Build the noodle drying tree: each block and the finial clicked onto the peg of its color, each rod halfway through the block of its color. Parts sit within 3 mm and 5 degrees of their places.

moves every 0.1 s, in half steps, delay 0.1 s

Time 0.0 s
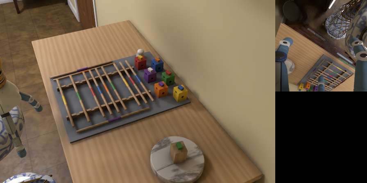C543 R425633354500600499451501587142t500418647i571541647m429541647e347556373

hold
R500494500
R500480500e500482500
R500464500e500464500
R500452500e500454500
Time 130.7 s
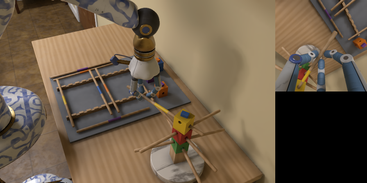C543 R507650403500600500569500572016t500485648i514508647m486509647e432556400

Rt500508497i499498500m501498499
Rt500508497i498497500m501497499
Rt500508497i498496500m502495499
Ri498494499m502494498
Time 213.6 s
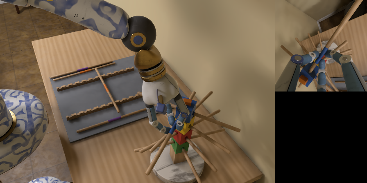C543 R525633357535591479420541543017t500485648i514510649m486510647e426550380

R477502456t500497500i503501500m497501500
R463502432502500499500t500495499i503501499m497501500
R458504420t500497499i501500499m499499500
R465504432i500499499
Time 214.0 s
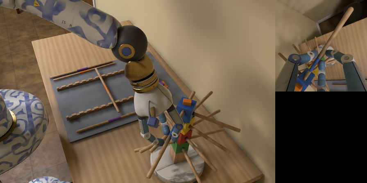C543 R519633346536591479420541543024t500481648i517511648m483511647e423548377

R475502454m500498499
R487500478500498500500i499499499
R496500493t500501499
hold
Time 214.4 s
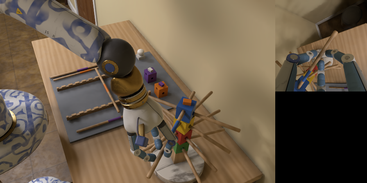C543 R515634338536591480420541543023t500480647i517510647m483509646e419547373

hold
R502500499500502500500
hold
hold
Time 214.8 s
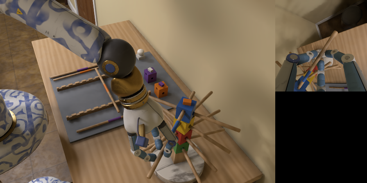C543 R515634338536591480420541543022t500481646i516510647m483509646e420547373

hold
R500500500t500503501i497498500m503499500
hold
Rt500503501
Rt500504500m502499500
Rt500505499
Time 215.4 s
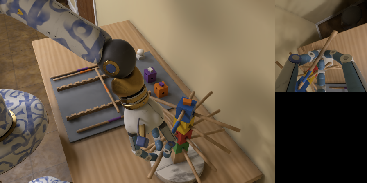C543 R515634338536591480420541543017t500484647i514508647m485509646e420547373

Rt500505499m501499500
Rt500506499i499498500m502498500
Ri499497500m502497500
Rt500507498i499495499m502496500
Rt500508496i498494498m502495499
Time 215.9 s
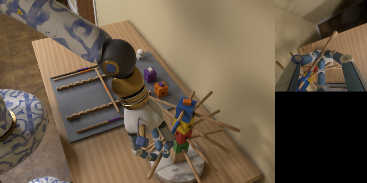C543 R515634338536591480420541543014t500487648i514509647m486509648e420547373

Rt500507496m502494498
Rt500506496m501494498
R500500500t500502499i500499500m499499500
R500494500499500502500t500501499
R499490502m500501500
R502492509t500502499m501500500
R506496516t500503499i499500499
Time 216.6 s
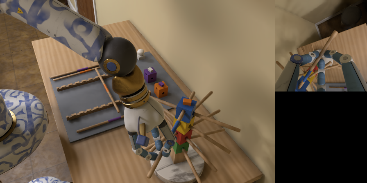C543 R515633338535591480419541543015t500485648i514509647m486509648e420547373

R513498527
R519500536
R523502544
R525500546
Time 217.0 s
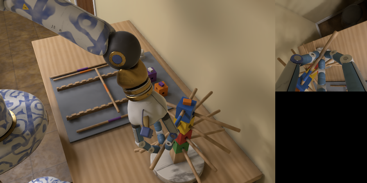C543 R517632342535591480420541543015t500486647i513510647m486510648e421548375

R526500549
R525500546
R522500539
R517500530
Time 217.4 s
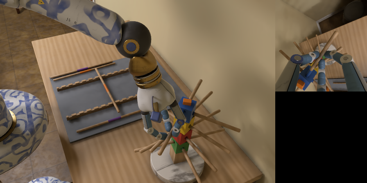C543 R523633353535591480420541543015t500486647i513510647m486510648e424549378

R508498517
R502500507
hold
hold
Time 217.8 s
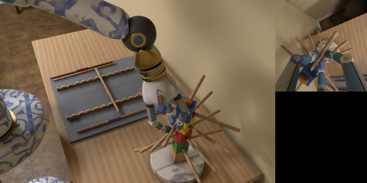C543 R525633357535591480420541543015t500486647i513510647m486510648e426550379

hold
Rt500501500i500499500m500499500
Rt500499500i501500500m499500500
Rt500498500i501501500m499501500
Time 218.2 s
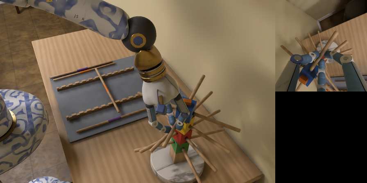C543 R525633357535591480420541543015t500486648i513510647m486510648e426550379

Rt500498500i502501500m498501500
Rt500497500i503502500m497502500
Rt500495500i504502500m497501500
Rt500496499i502500500m498500499
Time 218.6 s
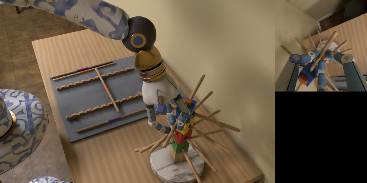C543 R525633357535591480420541543021t500483648i515511647m484511648e426550379

Rt500498499i500499500m499499499
Rt500500499i500498500m500499499
R495486503
R488468507i500499500m500499500
R485450525504508499500
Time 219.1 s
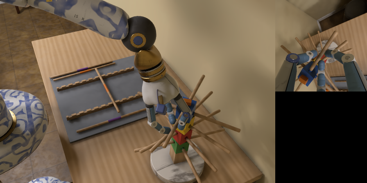C543 R525632357535591480420541543023t500481647i517510647m483510647e425550379

R486444550507520496500
R498460581512536493500
R511488609515548492500
R523514620517556490500
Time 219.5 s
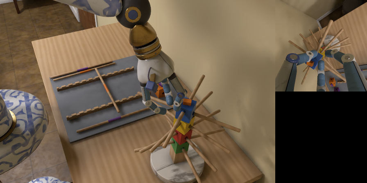C543 R522622367535591480428541556023t500481646i517510647m483510647e421547383

R523532619520560489500
R521542612521564485500
R519546603521564485500
R519548597521564485500e532532565
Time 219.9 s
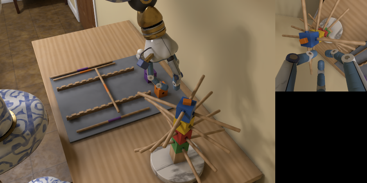C543 R527627391534591477462536585023t500481646i517510647m483510647e427551393

R517550590519562484500
R513552589519562484500
R511554588521564483500
R511558586519564483500
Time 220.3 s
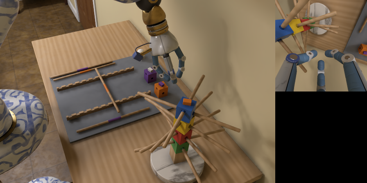C543 R530638411533591474507525597023t500481646i517510647m483510647e434559407

R509560586519562483500
R509564588519562483500
R506566589520562481500
R505574595518562480500
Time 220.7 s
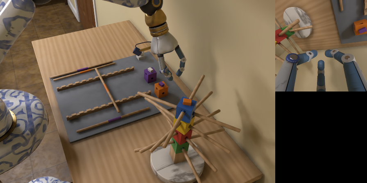C543 R533651429532591472552508585023t500481646i517510647m483510647e439570420

R502582598517560482500
R499582593517554484500
R496578582514544485500
R496564561511532489500
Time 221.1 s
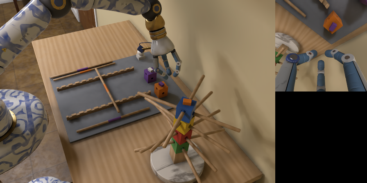C543 R533667449531590470583491556023t500481646i517510647m483510647e443588434

R498546539507520491500
R499526518503510497500
R498510508502502499500
hold
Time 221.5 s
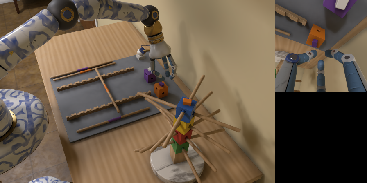C543 R532677458531590469590483540023t500481646i517510647m483510647e445600439

hold
hold
hold
Rt500496499i497498500m503498500
Rt500492501
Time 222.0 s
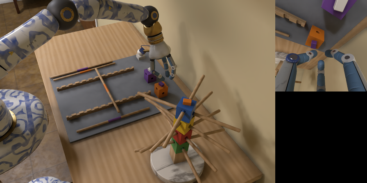C543 R532678458531590469590483540023t500481646i517510647m483510647e444599439

Rt500491502
Rt500490502i497498500m503498500
Rt500491501i497498500m503498500
Rt500492501i497498500m503499500
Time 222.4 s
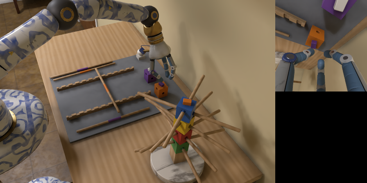C543 R532678458531590470590483540024t500471648i514508647m486508647e444599439

Rt500492501i497498500m504498500
Rt500492501i497498500m504498500
Rt500493500
Rt500493499
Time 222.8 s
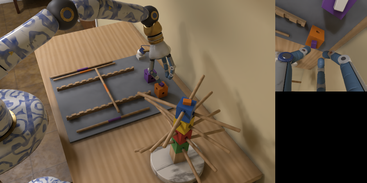C543 R532678458531590469590483540025t500461649i510506647m490506647e444599439

Rt500494499
Rt500493499
R500502500t500492500
R500516500t500492499
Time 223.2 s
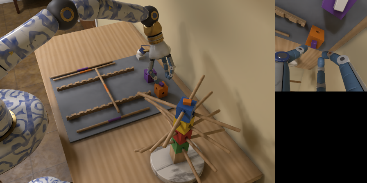C543 R532678458531590469590483540028t500454648i509505647m492505647e444599439

R502532501500502500500t500493499
R502544501t500494499
R500546500
R498540499
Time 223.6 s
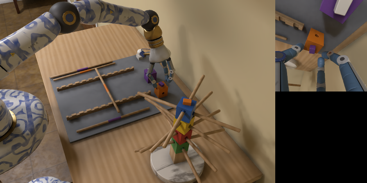C543 R533683458531590469590483540034t500444647i509505647m492505647e445603439

R500528500
R500514500
hold
hold
